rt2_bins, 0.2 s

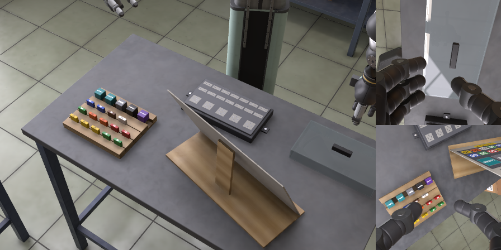R 434 -433 1261, 16 43 -89, 72 57 40, 37, tips 0 -29 145, 23 101 131, 0 26 146, -23 101 131. L 587 277 1056, -6 3 -100, 89 -45 -7, 29, tips 0 24 145, 23 -23 147, 0 -23 147, -23 -23 147. Base. Camera 1553 -99 2075, -65 -8 -76, -11 99 -1

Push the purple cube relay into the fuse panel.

0 128 136 113 148 138 106 179 128 128 128 128 128 128 128 128 128 128 128 128 128 128 128 128 128 128 195 128 128 128 128 128 128 128 128 128 128 128 128 128 128 128
